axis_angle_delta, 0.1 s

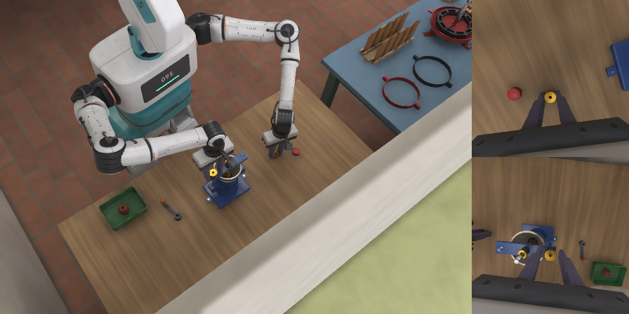R 435 -60 202, 0 0 -100, -18 -98 0, 43. L 474 251 15, 0 0 -100, -37 -93 0, 28. Base. Camera 942 -532 1546, -32 37 -87, 70 71 4

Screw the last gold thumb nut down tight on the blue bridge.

right position: -0.1 0.0 0.0; rotation: -0.19 -0.14 0.97 0.2
left position: 0.0 0.0 0.0; gripper: 0.0
base: 0.0 0.0 0.0
